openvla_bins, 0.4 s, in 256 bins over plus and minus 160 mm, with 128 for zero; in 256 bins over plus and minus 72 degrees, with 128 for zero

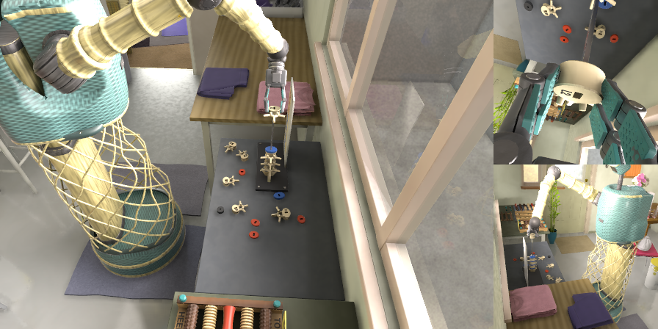R 110 -223 1264, -4 99 10, 100 4 -4, 46. Base. Camera 1171, 0 -69 -72

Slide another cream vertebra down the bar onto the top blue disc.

128 157 159 128 128 128 94 128 128 128
